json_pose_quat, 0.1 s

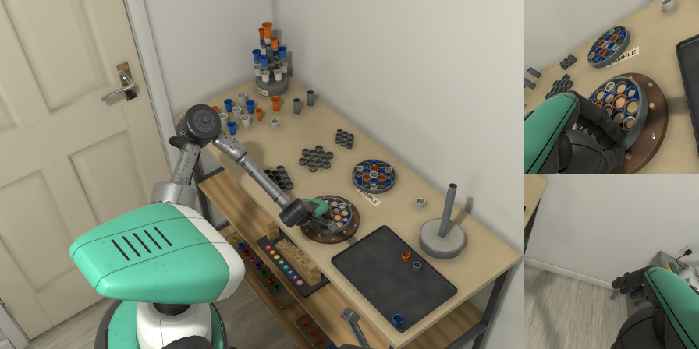R 454 -229 262, 0 0 -100, 100 0 0, 96, tips 15 -12 123, 21 106 124, 4 106 125, -13 107 122, -28 104 102. L 468 372 42, 4 7 -100, -68 -73 -8, 1, tips 15 -38 124, 24 -55 125, 6 -54 126, -10 -43 56, -22 -41 51. Base. Camera 154 -680 1395, 11 69 -71, 97 -23 -8
{"right": {"position": [0.454, -0.229, 0.262], "rotation": [0.000, -0.707, -0.707, 0.000], "gripper": 0.096, "thumb": [0.015, -0.012, 0.123], "index": [0.021, 0.106, 0.124], "middle": [0.004, 0.106, 0.125], "ring": [-0.013, 0.107, 0.122], "little": [-0.028, 0.104, 0.102]}, "left": {"position": [0.468, 0.372, 0.042], "rotation": [0.040, -0.929, 0.368, -0.008], "gripper": 0.001, "thumb": [0.015, -0.038, 0.124], "index": [0.024, -0.055, 0.125], "middle": [0.006, -0.054, 0.126], "ring": [-0.010, -0.043, 0.056], "little": [-0.022, -0.041, 0.051]}, "base": [0.000, 0.000, 0.000]}

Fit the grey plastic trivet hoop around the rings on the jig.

{"left": {"position": [0.468, 0.373, 0.041], "rotation": [0.039, -0.929, 0.368, -0.007], "gripper": 0.004, "thumb": [0.015, -0.037, 0.124], "index": [0.024, -0.058, 0.125], "middle": [0.006, -0.056, 0.126], "ring": [-0.011, -0.043, 0.056]}}
